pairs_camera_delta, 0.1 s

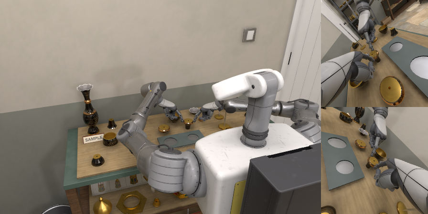R 261 92 1372, 2 87 49, -79 -28 54, 0, tips 27 84 102, 32 119 131, 6 44 69, -11 41 63. L 54 83 1402, 3 88 48, -97 13 -19, 0, tips 27 -85 102, 31 -121 130, 6 -43 71, -11 -41 63. Base. Camera 1593, -3 -88 -48

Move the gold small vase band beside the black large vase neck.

R: position x=+1 y=+1 z=+1 rotation rx=-0.2 ry=-0.2 rz=-0.4 thumb thumb_x=+0 thumb_y=-1 thumb_z=+1 index index_x=+4 index_y=+7 index_z=-4 middle middle_x=+0 middle_y=+0 middle_z=+0 ring ring_x=+0 ring_y=+0 ring_z=+0 | L: position x=+1 y=+1 z=+1 rotation rx=+0.1 ry=+0.0 rz=+0.0 thumb thumb_x=+0 thumb_y=+0 thumb_z=+0 index index_x=+1 index_y=-9 index_z=-5 middle middle_x=+0 middle_y=+0 middle_z=-2 ring ring_x=+0 ring_y=+0 ring_z=+0 | base forward=+0 left=+0 turn_left=+0.0
